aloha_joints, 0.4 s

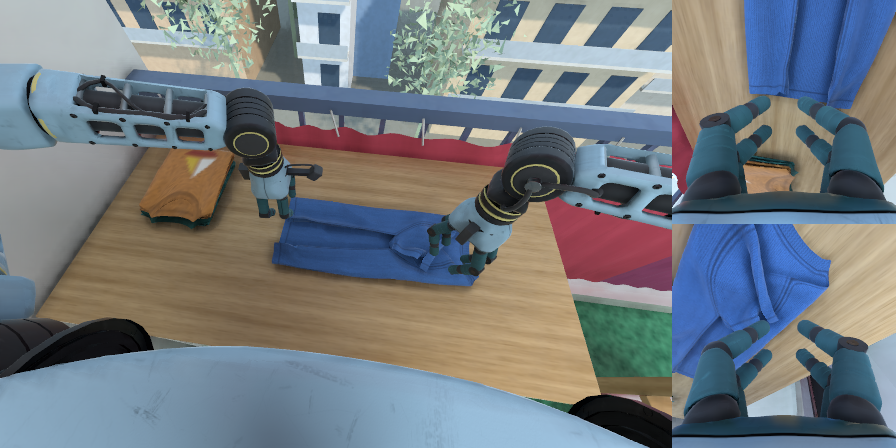R joints 99 60 -109 129 -86 75 20, 346 -173 101, -10 10 -99, -70 -72 0, 28, tips 18 -22 131, 19 22 131, -19 22 131, -19 -22 131. L joints 104 50 -114 121 83 -72 77, 420 167 95, 12 1 -99, -99 -8 -12, 27, tips 19 22 131, 19 -22 131, -19 -22 131, -19 22 131. Torso joints 677. Base. Head 8 60. Camera 119 9 560, 49 7 -87, 14 -99 0
[1.809, 0.867, -1.998, 2.119, 1.455, -1.253, 1.338, 0.24, 0.019, 0.022, 0.131, 0.019, -0.022, 0.131, -0.019, -0.022, 0.131, -0.019, 0.022, 0.131, 1.733, 1.052, -1.903, 2.249, -1.493, 1.317, 0.357, 0.25, 0.018, -0.022, 0.131, 0.019, 0.022, 0.131, -0.019, 0.022, 0.131, -0.019, -0.022, 0.131, 0.677, 0.000, 0.000, 0.000, 0.141, 1.048]

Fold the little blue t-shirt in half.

[1.813, 0.868, -1.993, 2.115, 1.470, -1.263, 1.330, 0.24, 0.019, 0.021, 0.131, 0.019, -0.022, 0.131, -0.019, -0.022, 0.131, -0.019, 0.023, 0.131, 1.739, 1.053, -1.899, 2.249, -1.486, 1.329, 0.366, 0.25, 0.018, -0.023, 0.131, 0.019, 0.022, 0.131, -0.019, 0.022, 0.131, -0.019, -0.022, 0.131, 0.677, 0.000, 0.000, 0.000, 0.141, 1.048]
